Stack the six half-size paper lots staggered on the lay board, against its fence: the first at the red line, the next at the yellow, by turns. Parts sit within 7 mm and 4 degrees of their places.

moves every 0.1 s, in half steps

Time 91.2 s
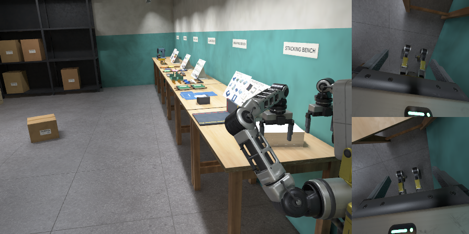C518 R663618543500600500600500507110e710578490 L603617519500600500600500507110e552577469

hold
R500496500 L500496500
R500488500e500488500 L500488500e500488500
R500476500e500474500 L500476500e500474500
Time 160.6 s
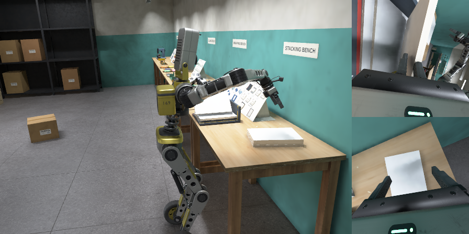C518 R653615647550586490494492401107e579560598 L566630799542554427507418443016e487621798

L512600505490498499500e503526488
L514592503492498498500
L514578503494496500500
L514562503496496500500
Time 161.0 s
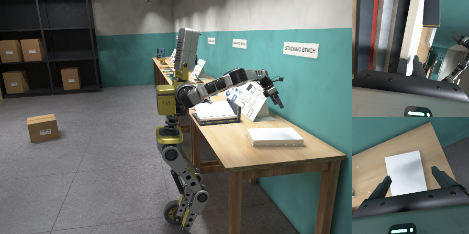C518 R653615647550586490494492401107e579560598 L569651800543548424507414449016e489626796

L512542501498498500500
L508528502
hold
hold
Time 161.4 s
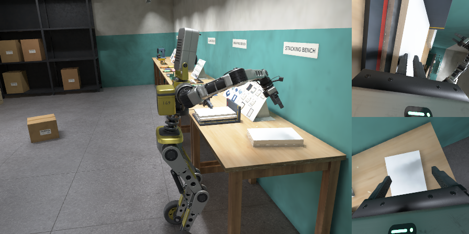C518 R653615647550586490494492401107e579560598 L571656800543547423507413451016e492628795

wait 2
L502506500
L502504500506498502510
L502500502512498501504
L500498502516498501514
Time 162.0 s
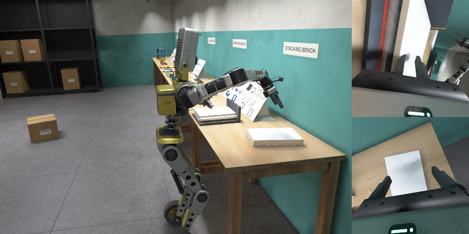C518 R653615647550586490494492401107e579560598 L571657800543550425508415448026e491628795

L500492500512498501500
L498492506506500502500
L499494520
L496492540502500500504
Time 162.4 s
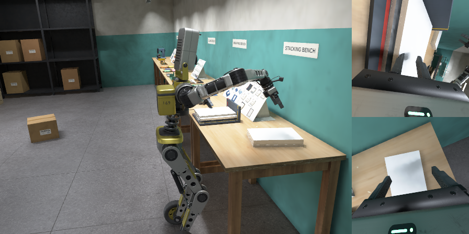C518 R653615647550586490494492401107e579560598 L571656802543554428508418443032e491626796

L495488560
L498478564500500500505
R502504502 L503466552
R504506504 L517462517500502500500
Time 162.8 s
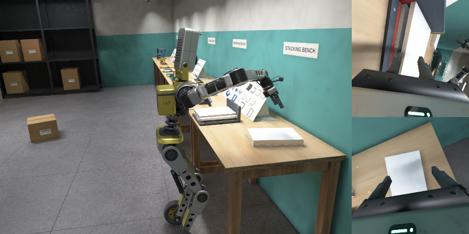C518 R653615647550586490494492401107e579560598 L570652813544554428508418443041e498620800

R504510506 L535466472e508486508
R506514506 L549470435500504502500
R506514506 L556472419498504500500
R506516508 L557472413498504500500
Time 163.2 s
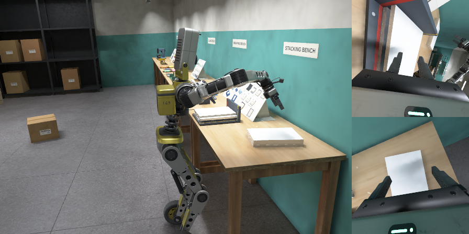C518 R654617648550586490494492401107e580561600 L578644806541554427507418443041e500619801

R507516510 L557472411498504500500
R506514508 L559472411498504498500
R508514508 L559472413498504498500
R508516508 L557472413498504500500
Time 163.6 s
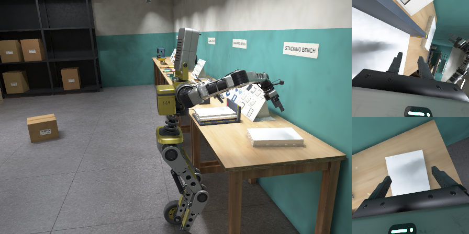C518 R656621650550586490494492401107e582563602 L593638785539553425505417444041e505621800

R506516508 L559472411498504500500
R506514508 L559474411498504500500
R507516510 L559474411498504498500
R507520512 L557480409498504498500
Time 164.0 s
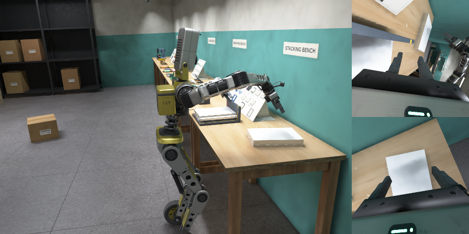C518 R657624652550586490494492401107e583565604 L604633768536553423504417444041e518624797

R507526516 L555488407498504500500
R507530520 L553496405500504500500
R507534522 L553502405500504498500
R507534524 L551506405500504498500
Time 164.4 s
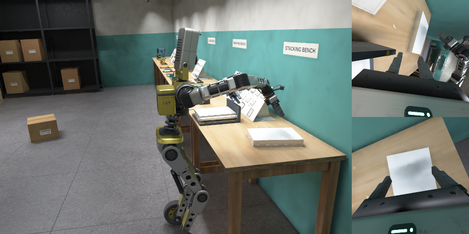C518 R659630655550586490494492401107e585569608 L617631748534553422501417445041e532628790

R507536524 L551508405500504500500
R507536524 L549508405500504500500
R507536524 L549506405498504500500
R507536524 L551506405
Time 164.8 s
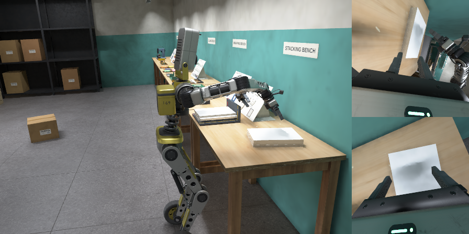C518 R660638660550586490494491401107e587573614 L628632727531552421499417445041e546630779

R507536524 L551506405500504500500
R507534524 L549508407
R507534522 L547508409500504498500
R507530518 L540506424
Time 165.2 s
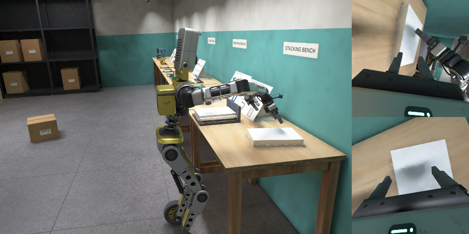C518 R662646666550586490494492401107e589579620 L641634704528552419497416445041e559628765

R505520514 L529504446500502500500
R502510508 L516502471
R500504504 L507500490
L502500498
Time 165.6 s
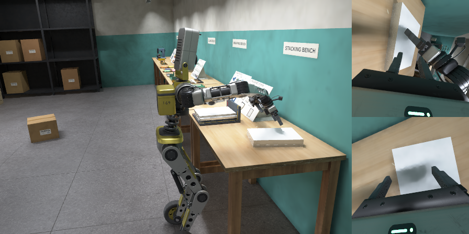C518 R663649668550586490494492401107e589581623 L645634697527552419497416445041e563626758

hold
hold
R500512502 L498512500
R500528504 L498526500
R500546506 L500542500498500500500
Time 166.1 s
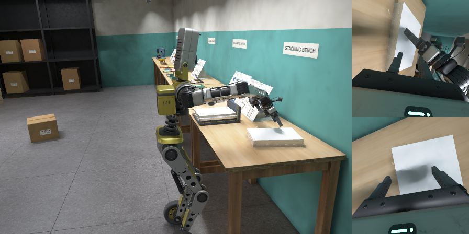C518 R663651668550586490494492401107e589583623 L645636696527552419497416445041e563628758

R500554506 L500552500e488518501
R500548504 L500546500498498500500
R500534502500500500495 L500532500
R500528496 L500514496
